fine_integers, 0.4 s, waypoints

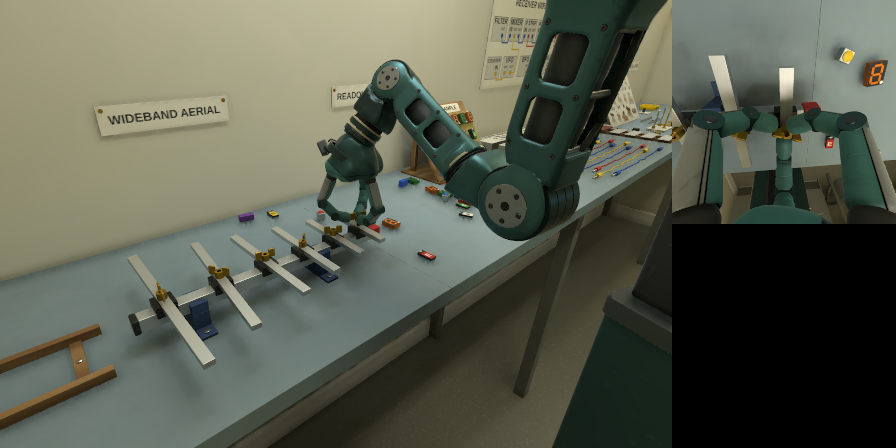R 368 112 72, 3 -6 -100, -26 -96 5, 13, tips 0 -16 136, 10 6 136, -14 8 137. Base. Camera -196 384 368, 83 -34 -44, -38 -92 0
36822,11223,7206,30577,-4077,523,1323,0,-1632,13639,1044,603,13648,-1418,819,13652,0,0,0

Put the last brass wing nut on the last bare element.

36840,11109,7024,30582,-4086,535,32,0,-1454,13576,444,503,13248,-616,618,13243,5,0,-6
